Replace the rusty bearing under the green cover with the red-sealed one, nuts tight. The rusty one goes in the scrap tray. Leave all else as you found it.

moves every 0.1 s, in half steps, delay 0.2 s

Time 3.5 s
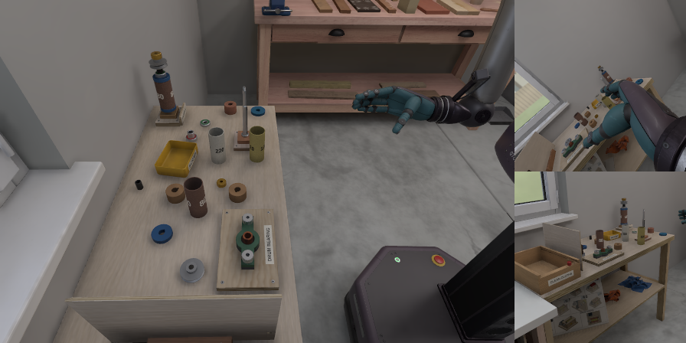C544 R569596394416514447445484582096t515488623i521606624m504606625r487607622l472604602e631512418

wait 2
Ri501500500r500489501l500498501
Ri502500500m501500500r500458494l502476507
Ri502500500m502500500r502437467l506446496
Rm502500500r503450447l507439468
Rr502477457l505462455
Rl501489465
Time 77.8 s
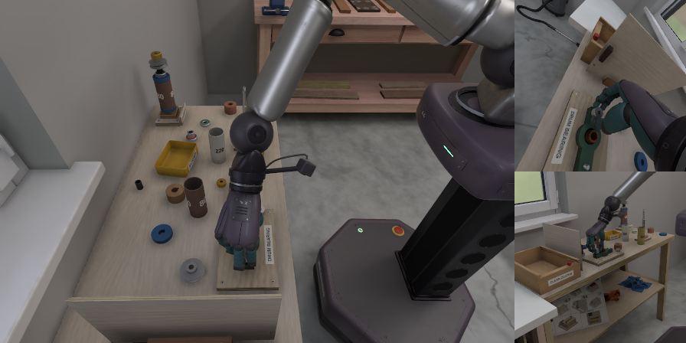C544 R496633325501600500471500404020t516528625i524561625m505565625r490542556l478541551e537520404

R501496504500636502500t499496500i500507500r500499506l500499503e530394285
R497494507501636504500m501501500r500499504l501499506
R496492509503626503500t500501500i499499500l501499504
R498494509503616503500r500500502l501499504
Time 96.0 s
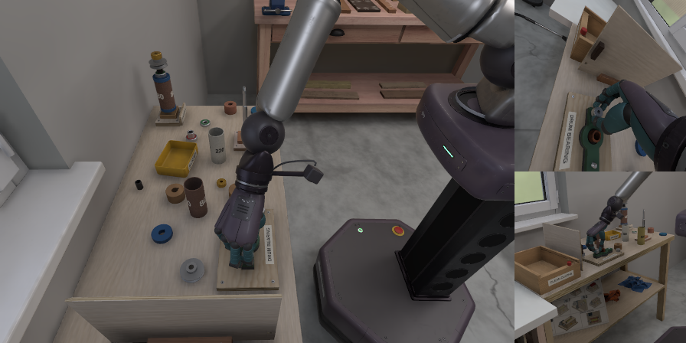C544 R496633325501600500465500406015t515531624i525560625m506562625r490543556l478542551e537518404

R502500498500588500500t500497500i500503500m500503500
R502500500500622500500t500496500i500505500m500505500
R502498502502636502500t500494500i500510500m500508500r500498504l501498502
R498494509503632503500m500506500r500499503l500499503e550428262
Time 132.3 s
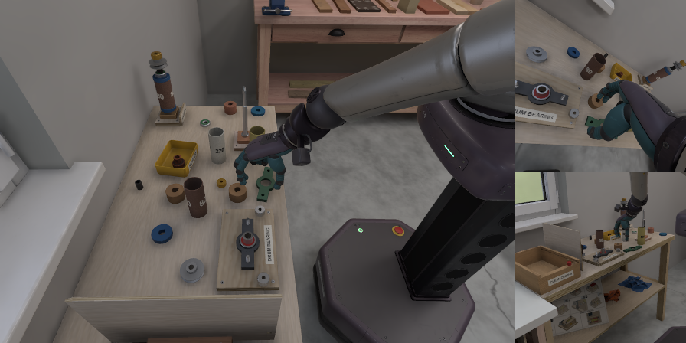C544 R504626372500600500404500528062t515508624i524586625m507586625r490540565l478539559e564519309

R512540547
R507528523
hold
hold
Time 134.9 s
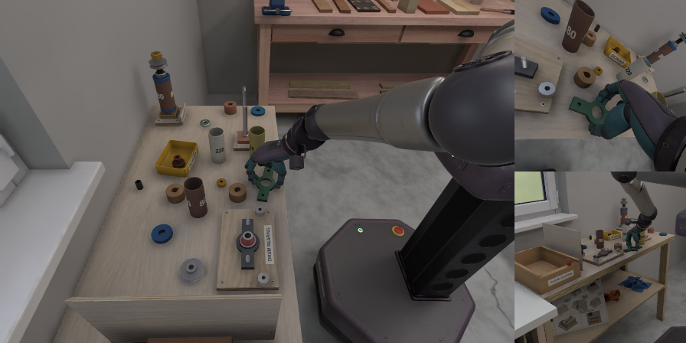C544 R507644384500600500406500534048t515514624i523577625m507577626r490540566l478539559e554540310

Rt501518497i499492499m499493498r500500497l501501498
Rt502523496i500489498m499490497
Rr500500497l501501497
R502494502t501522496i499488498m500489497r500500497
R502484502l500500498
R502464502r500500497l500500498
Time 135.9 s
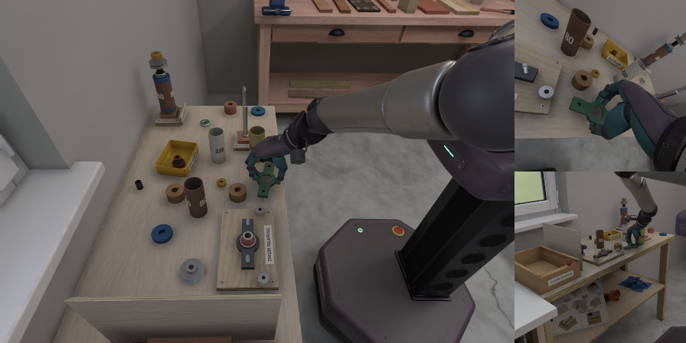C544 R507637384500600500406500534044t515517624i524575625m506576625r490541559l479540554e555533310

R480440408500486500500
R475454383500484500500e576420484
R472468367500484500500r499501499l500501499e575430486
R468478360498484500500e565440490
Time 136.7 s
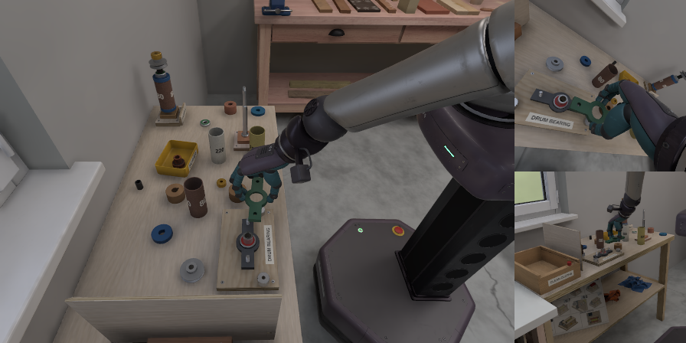C544 R499624350500600499402500519044t515517624i524575625m506576625r490542556l478542551e574511307

R487530439e504528481
R493528469500494500500e500532482
R499520488e499526486
R501508496498498500500
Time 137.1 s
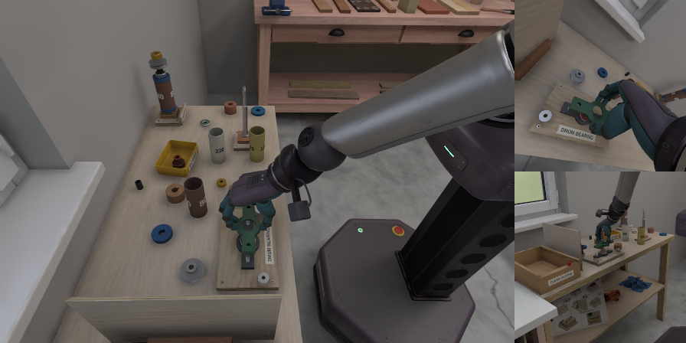C544 R496628337500600500401500513044t515517624i524575625m506576625r490542556l478542551e576513305

hold
hold
hold
hold
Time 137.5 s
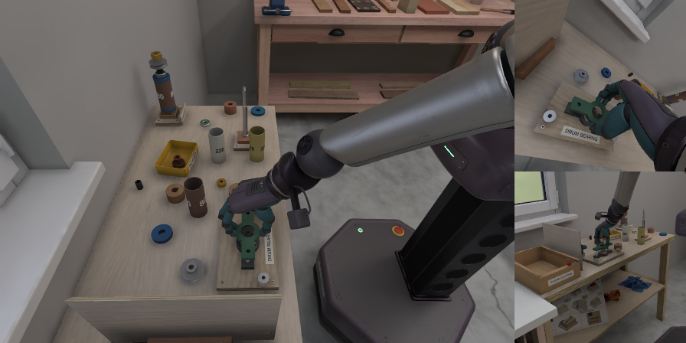C544 R496630337500600499401500512044t515517624i524575625m506576625r490542556l478542551e576515304

hold
Rt503522496r500501499
hold
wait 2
R500500502
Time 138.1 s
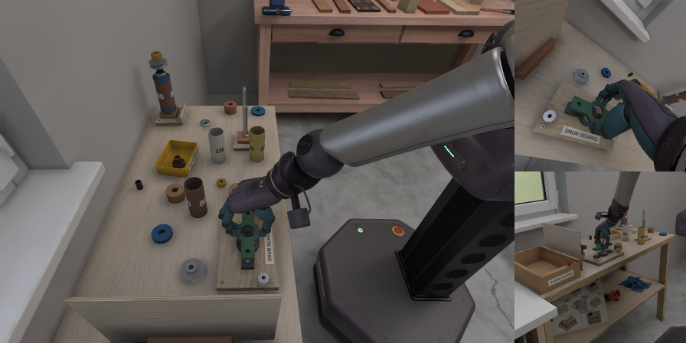C544 R496630337500600499401500512044t516517624i524576625m506575625r490543556l478542551e576515304

R500502502
R500506502
R500510502
R500512502
R500512502
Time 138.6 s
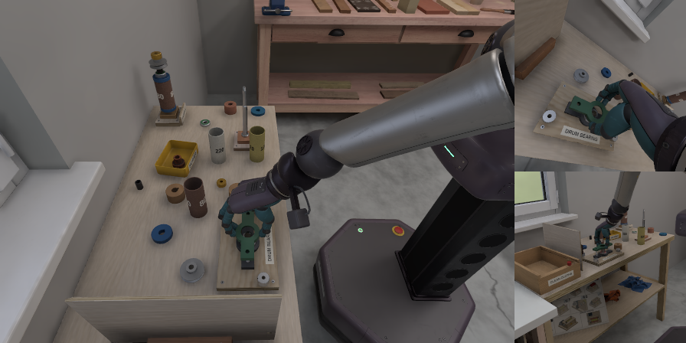C544 R496630337500600499401500512044t516517624i524576625m506575625r490543556l478542551e576516303

R500512502t500522496m500490498
R502510502
R502508502
hold
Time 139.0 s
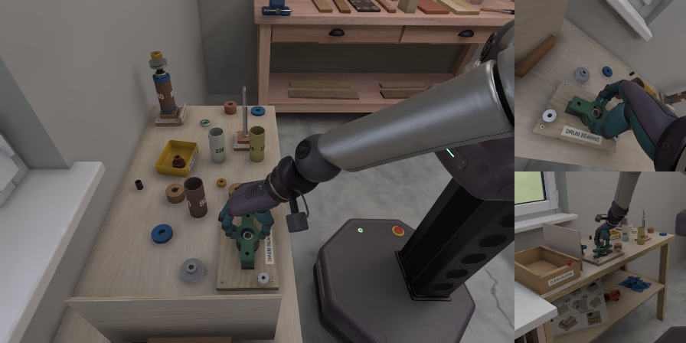C544 R496633337500600499401500512044t515517624i524576625m506576625r490543556l478542551e575519302

hold
hold
hold
R500504502
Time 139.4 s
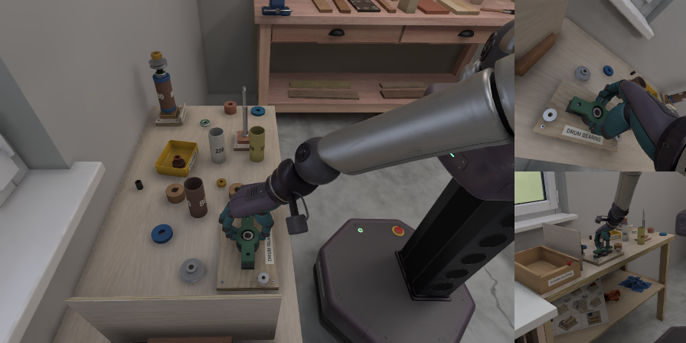C544 R496634337500600499401500512044t515517624i524576625m506576625r490543556l478542551e575520302

R500510502
R500512502
R502512500
R502510500
R502510500
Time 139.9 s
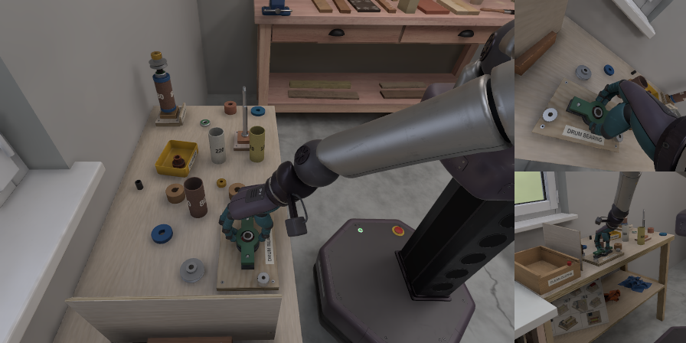C544 R496635337500600499401500513044t515517624i524575625m506576625r490543556l478542551e575522301

R502508502
R502508502t502522495
hold
hold
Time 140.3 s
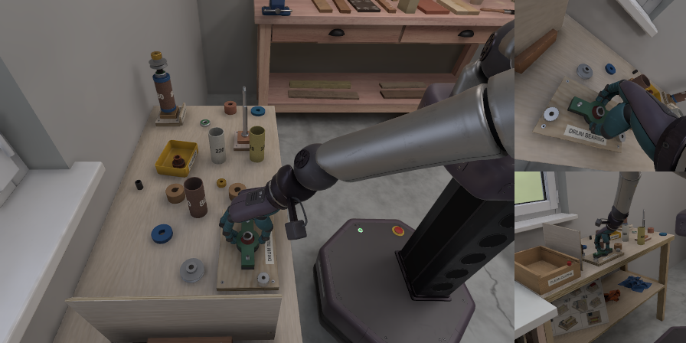C544 R496637337500600499401500512044t515517624i524575625m506576625r490543556l478542551e575524300

hold
Rt502517497i499491498m500492498
R502498502t501506500i500497500m500497500
R502492502t500499500i500501500m500501500
R502484502t500497500i500503500m500503500
R502470502t500496500i500505500m500505500
R501454504t500493500i500509500m500509500r500498504l501498503
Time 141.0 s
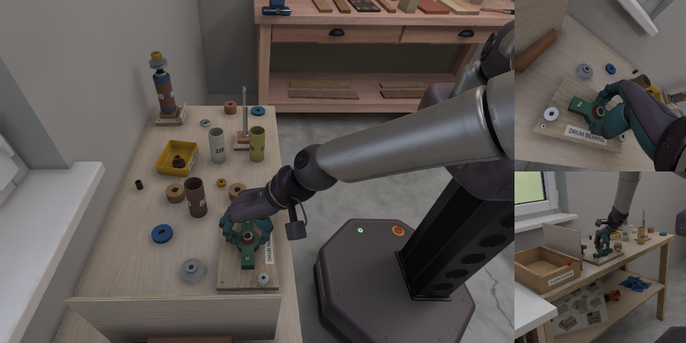C544 R496637337500600499401500512047t515515625i524577625m506577626r490543556l478542551e575524300

R506446517t500495500i500506500m500506500r500499503l501497504
R511446534r500498507l500499503e502442528
R521456561r500499504l501498503
R527470580l501498503
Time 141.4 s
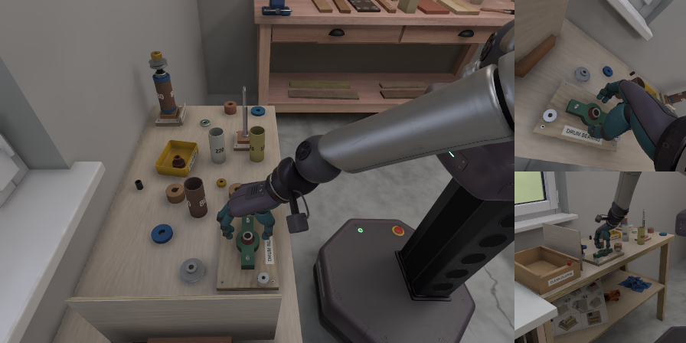C544 R496630338500600499401500512061t515509624i524585625m506585626r490541559l478540554e576516303

R530488594r500500502l501499503
R530504594r500500502
R524518575502502500500r500500502
R517524550r500500502l500500502
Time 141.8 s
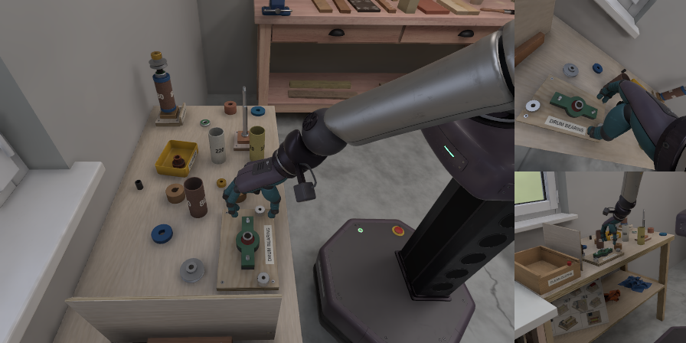C544 R500626350500600499401500512061t515509624i524585625m506585626r490540563l479538557e574516304

R510520527
R507512513500500500500
hold
hold
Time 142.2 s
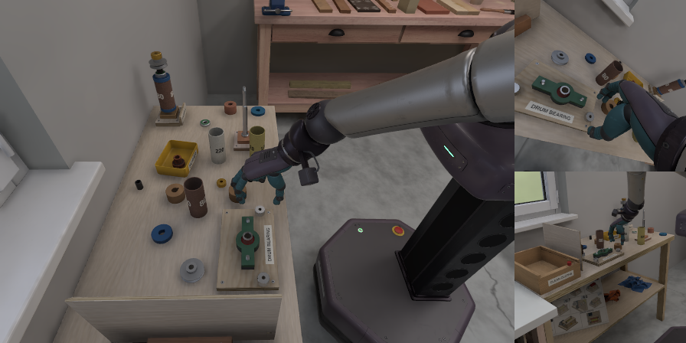C544 R502629357500600500401500513061t515509624i524585625m506585626r490540566l478539559e571522303

hold
R502510502t500506500i500494500m500494500
R504520501t500512500i500488500m500488500
R504536501t500507500i500493500m500492500
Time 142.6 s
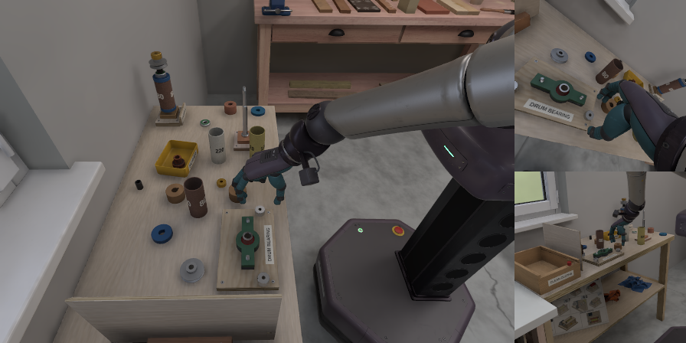C544 R502630358500600500401500513059t515510624i524583625m506584626r490540566l478539560e571523303

R502546502t501506500m500497499l500501499
R502546502t500502500i500497500m500497500l500501500
R500538502t500503500m500497500
R500524502t500505499m500496499l501500500
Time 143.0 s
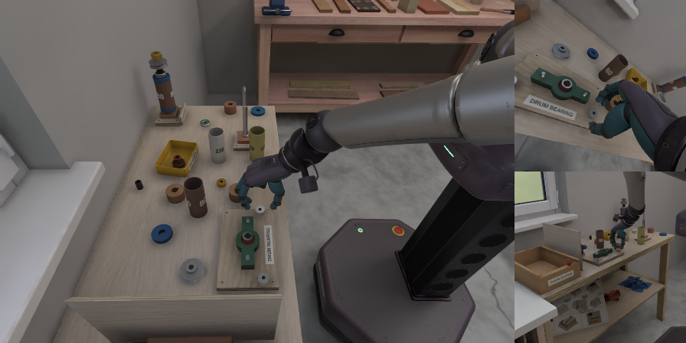C544 R503636358500600500401500513041t515519625i524575625m506575625r490540566l478539559e569530301

Rt501514497i499493499m500493498r500500497l501500498
R502504502t500501500i500499500m500501500r500500501l501500500
R502500502i500501500m500502501r500500501
hold
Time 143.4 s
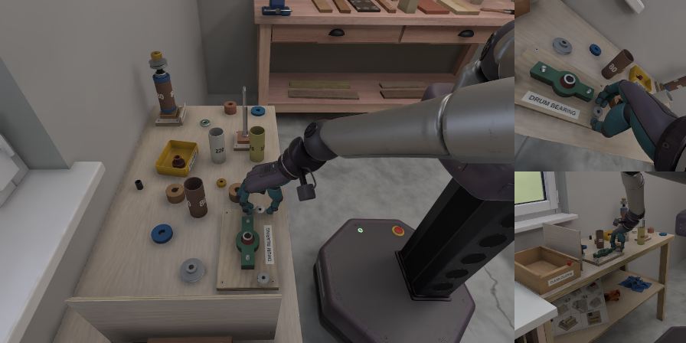C544 R503639358500600500401500513026t516528623i523569625m506569624r490540564l479539558e569533300

hold
Rt500504500i500495500m500495500
Rt500505500i500495500
R500498500m500495500
Rt500504500i500495500m500495500
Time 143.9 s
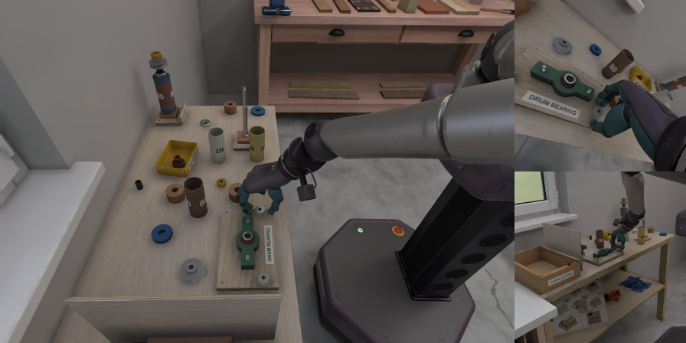C544 R503640358500600500401500513031t515524624i524570625m506570625r490540566l479539559e569534300

Rt500504500m500495500
Rt500504500i500495500m500495500
Rt500504500i500495500m500495500
Rt500499500i500495500m500500499
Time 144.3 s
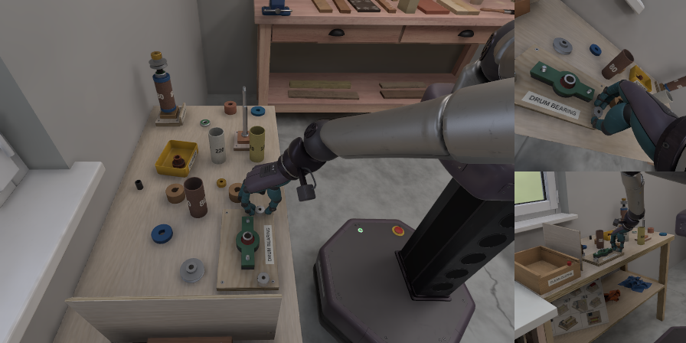C544 R502639358500600500401500513020t515529624i524564625m506564626r490540566l479539559e569533300

Rt500505498i500498499m500498498
Rt501514496i499496498m500494497r500500497l500500498
Rt502520494i499494497m499492497
Rt502517495r500500497l500500497
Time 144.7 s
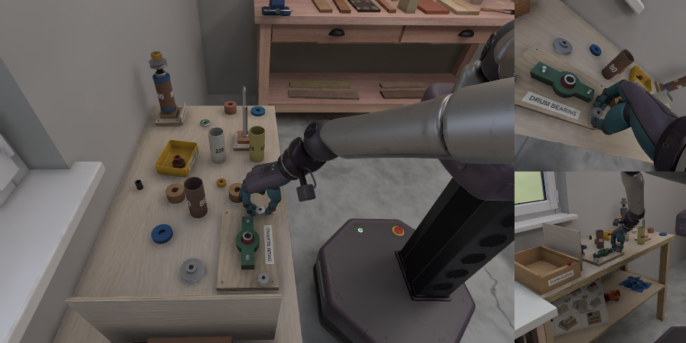C544 R502639358500600500401500513018t515529624i524562625m506563625r490540566l479539559e569533300

R502492502t502517495i499492498m499491497r500500497
R502482502r500500497l501501498e501476506
R502468502500496500500t501517495r500500497l501501498
R500456500500488500500i498491497r500500497l500501498
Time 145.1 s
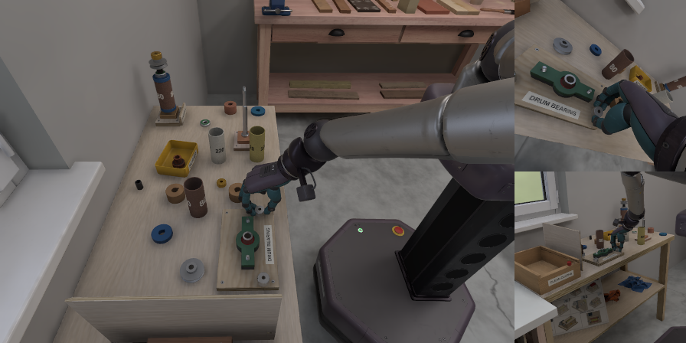C544 R502639358500600500401500513016t516531624i524562625m506562625r490540562l479540556e569533301

R497452497500476500500t501518494m500491496l500500498
R491454488500462500500r500501497l500500498
R485464479500454500500m500490496l500501498
R480472472500448500500
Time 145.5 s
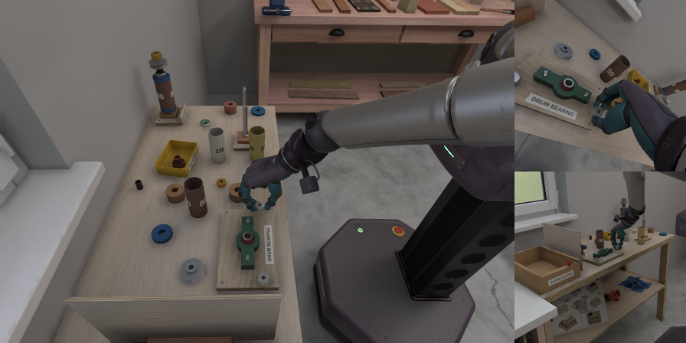C544 R502633357500600500400500505016t516531624i524562625m506562625r490540559l479540553e569527302

R477482468498448500500
R474488465498446500500r500501499l500500499
R479498470498450500500
R482508475500452500500
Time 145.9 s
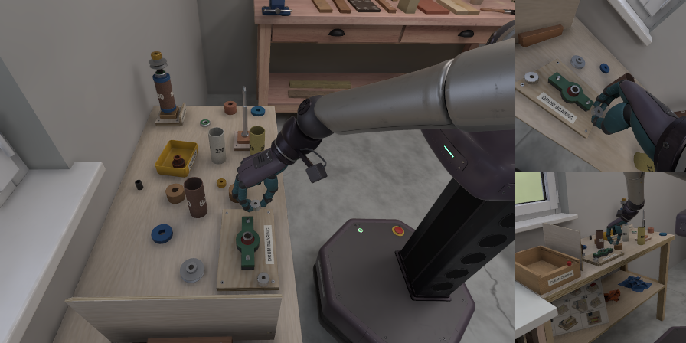C544 R499629352500600500402500478016t516531624i524562625m506562625r490541557l478542552e566526304

R490512484500464500500t500518494r499502499
R494510491500476500500
hold
R500502500
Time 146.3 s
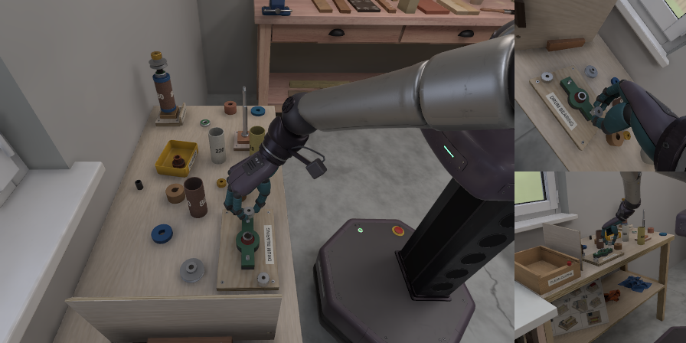C544 R496630348500600500411500455016t516531624i524562625m506562625r490543556l478541551e562529306

hold
hold
hold
hold
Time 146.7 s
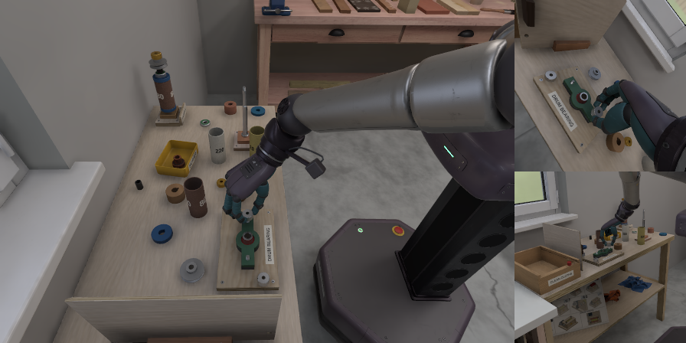C544 R496631348500600500412500452016t515531624i524562625m506562625r490543556l478541551e562530306

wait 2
R502500502
R504502501
R504504501
R502506502
R502508502
R500508502
R500508502
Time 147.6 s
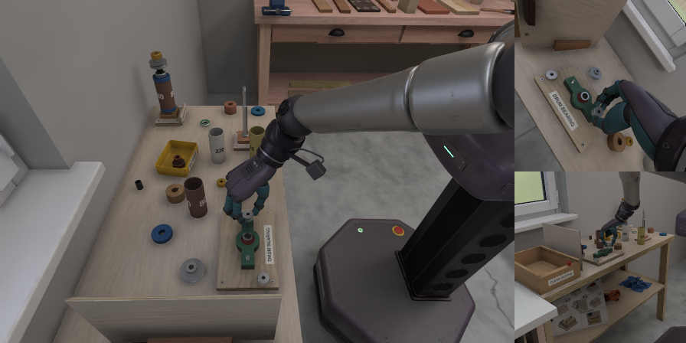C544 R496632348500600500412500452016t515531624i524562625m506562625r490543556l478541551e561530306

R500506500498506500500
R502504500500534500500
R502502500500570500500
R502502500500602500500
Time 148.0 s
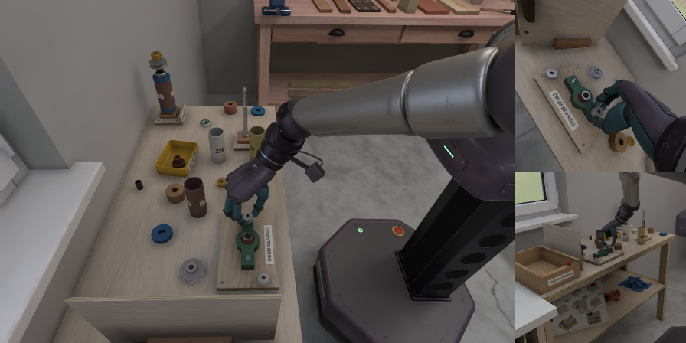C544 R496633348500600500411500454016t515531624i524561625m506562625r490543556l478541551e561531306

R502502500500620500500
R502502502500630500500
R502500502500628502500
R504494501500594502500
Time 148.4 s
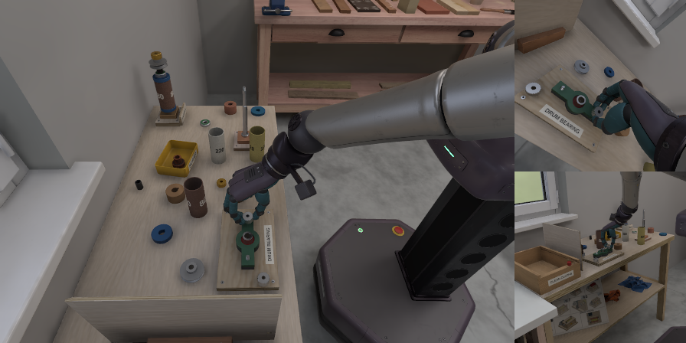C544 R495633348500600499400500504016t514530624i524561625m506562625r490543556l478541551e570522304

R504488499502554502500
R502488502502522500500
hold
R502490502
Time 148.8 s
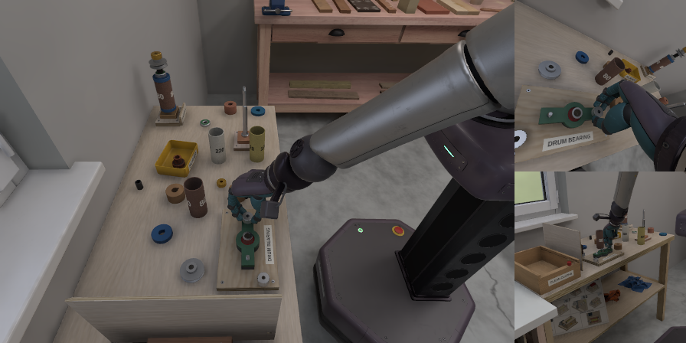C544 R496633348499600500414500550016t514531624i524561625m506562625r490543556l478541551e568511311

hold
hold
R501492506t501513496i498493497m500492496
R502492510t500504499i499497499m500497499
R502494520500488500500t500499500i500501500m500501500
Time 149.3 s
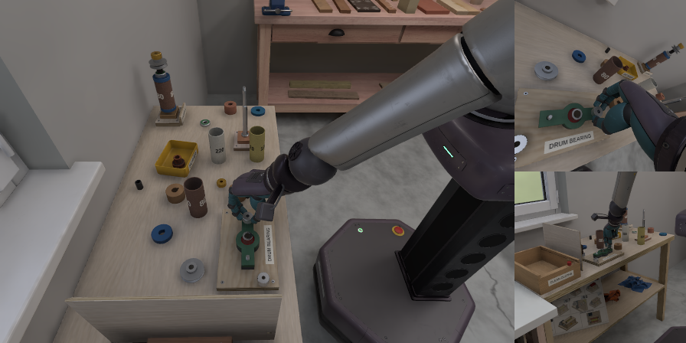C544 R496633348500600500414500552016t514531624i524562625m506563626r490543556l478541551e568511311

R500494531500474500500t500497500i500503500m500503500e506528478
R494494540500466500500t499496500i500505500m500506500e499542476
R484496540500464500500t499492500i500510500m500509500r500498504l501499504e488546482
R477498515498472500500t500492500i500507500l500499503e486528493
